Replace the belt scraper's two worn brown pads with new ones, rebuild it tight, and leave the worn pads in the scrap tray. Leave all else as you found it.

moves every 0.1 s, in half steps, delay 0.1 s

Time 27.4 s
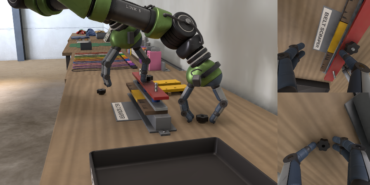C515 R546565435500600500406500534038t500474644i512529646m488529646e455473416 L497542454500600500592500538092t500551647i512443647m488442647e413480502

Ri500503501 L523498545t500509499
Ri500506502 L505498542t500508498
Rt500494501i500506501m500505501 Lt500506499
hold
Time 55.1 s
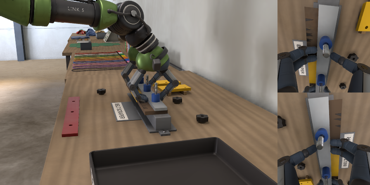C515 R513556446500600500402500483028t500477630i512522630m488522630e421481405 L506556484500600499598500517028t500523630i512478631m488478631e410481509

Rt500511492i500494496m500494496 Lt500489492i500506496m500506496
Rt500516488i500489494m500489494 Lt500483488i500511494m500511494
Rt500515490i500489495 Lt500484490
Rt500515492i500487496m500487496 Lt500484491i500513495m500513495
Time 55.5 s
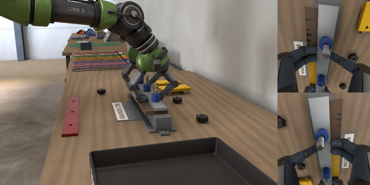C515 R513557446500600500402500483027t500478628i512522629m488522629e421481405 L506557484500600499598500517027t500522628i512478630m488478630e410481509

Lt500485492
R496498499501500496500 L498496500501500496500
R496494499503500491500 L498492500503500491500
R496490499503500483500 L496488499504500485500
R496484499505500479500 L496484499503500479500t500488495i500513494m500513494
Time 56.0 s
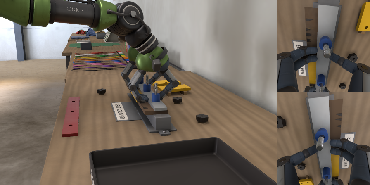C515 R513557446501600500402501483026t500479628i512522629m488522629e420481404 L506557484501600500598499517025t500521627i512478630m488478630e409481510

R496480499503498479500t500514493i500487495m500487495 L498476498503500479500t500487494i500513494m500513494
R498470500504498485500 L498468500
R498470500501500492500t500516491 L498470500501500492500t500485492
hold
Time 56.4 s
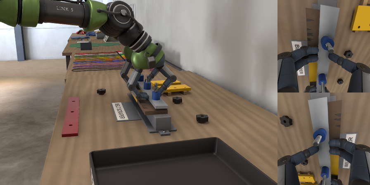C515 R513554446512599502402513482022t500480628i512519630m488519630e415481402 L506553484512599502598488517022t500519628i512480630m488480630e404481511

R498488500500500498500
R498494500
hold
hold
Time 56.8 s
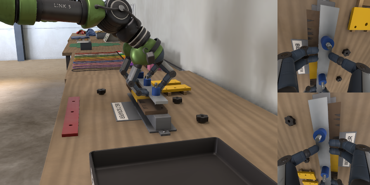C515 R513552446514599502403514482022t500481628i512520630m488520630e414481401 L506551484514599502598486517022t500519628i512480630m488480630e403481512

R496490499500500498500 L498490500502500498500
R494482499501500494500t500517489 L496482499501500494500
R494472499 L496472499
R494466499 L494466499
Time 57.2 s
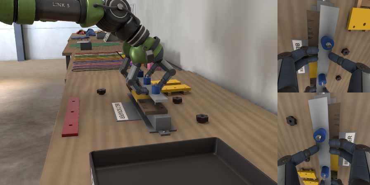C515 R513550446516599503403516483022t500481628i512520630m488520630e413481401 L506550484516599502597484517022t500519628i512480630m488480630e402481512

R496456499 L496456499500500498500
R496448499500500498500 L496448501
R496438501 L498438500
R496430501 L496432501
